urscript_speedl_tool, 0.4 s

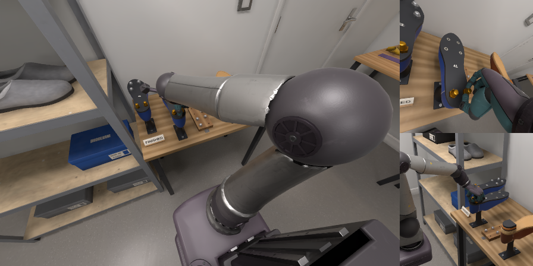R -75 458 468, 0 100 -1, 21 0 98, 4, tips 18 33 106, 18 61 109, 7 44 64, -10 40 58, -21 40 52. Base. Camera 626, 0 79 61, 100 0 0

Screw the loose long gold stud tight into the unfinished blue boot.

speedl(in_tool([0.002, 0.000, 0.001, 0.00, -0.01, 0.25]), a=5)
rq_move(236)
set_thumb([0.000, -0.025, 0.011])
set_index([-0.004, 0.033, 0.013])
set_middle([0.000, 0.003, 0.001])
set_ring([0.001, -0.003, 0.003])
set_little([0.000, 0.000, 0.000])
set_base([0.000, 0.000, 0.000])
